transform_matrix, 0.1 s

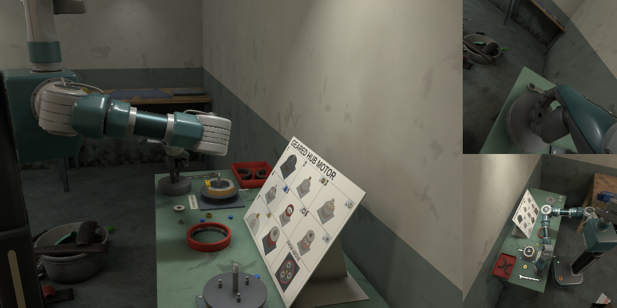R 436 146 48, 0 0 -100, 49 87 0, 27, tips 16 27 124, 24 67 125, 6 69 125, -10 40 60, -21 39 54. Base. Camera -41 -1104 585, 47 82 -32, 87 -50 1
matrix: -0.874 0.485 0.004 0.436 0.485 0.874 -0.002 0.146 -0.005 0.000 -1.000 0.048; gripper: 0.027; thumb: 0.016 0.027 0.124; index: 0.024 0.067 0.125; middle: 0.006 0.069 0.125; ring: -0.010 0.040 0.060; little: -0.021 0.039 0.054
base: 0.000 0.000 0.000

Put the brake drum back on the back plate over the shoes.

matrix: -0.875 0.485 0.003 0.437 0.485 0.875 -0.003 0.146 -0.004 -0.001 -1.000 0.058; gripper: 0.012; thumb: 0.019 0.062 0.109; index: 0.022 0.049 0.119; middle: 0.005 0.050 0.117; ring: -0.010 0.041 0.057; little: -0.021 0.040 0.052
